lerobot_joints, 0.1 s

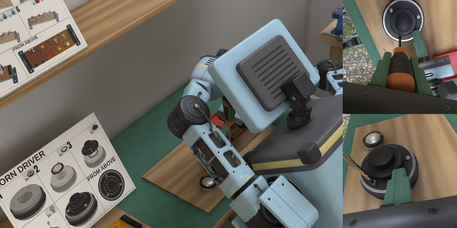R joints 107 54 -82 110 122 -45 -54, 489 -89 68, 0 85 -53, 100 1 1, 0. L joints 154 -2 -98 81 -59 88 140, 444 -85 203, 0 2 -100, 87 -50 -1, 29. Torso joints 312. Base. Camera -456 1145 1360, 55 -58 -60, -76 -64 -7
{"right_j1.pos": 107.4, "right_j2.pos": 53.6, "right_j3.pos": -81.7, "right_j4.pos": 110.1, "right_j5.pos": 122.2, "right_j6.pos": -45.0, "right_j7.pos": -53.6, "right_grip.pos": 0, "left_j1.pos": 154.0, "left_j2.pos": -2.2, "left_j3.pos": -97.7, "left_j4.pos": 81.0, "left_j5.pos": -58.6, "left_j6.pos": 88.1, "left_j7.pos": 140.1, "left_grip.pos": 26, "t1.pos": 311.7, "forward.pos": 0.0, "left.pos": 0.0, "turn_left.pos": 0.0}

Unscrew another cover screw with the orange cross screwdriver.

{"right_j1.pos": 107.4, "right_j2.pos": 53.4, "right_j3.pos": -82.3, "right_j4.pos": 109.8, "right_j5.pos": 121.6, "right_j6.pos": -45.2, "right_j7.pos": -53.3, "right_grip.pos": 0, "left_j1.pos": 153.5, "left_j2.pos": -2.0, "left_j3.pos": -95.7, "left_j4.pos": 80.3, "left_j5.pos": -59.6, "left_j6.pos": 90.1, "left_j7.pos": 130.9, "left_grip.pos": 0, "t1.pos": 311.5, "forward.pos": 0.0, "left.pos": 0.1, "turn_left.pos": 0.0}
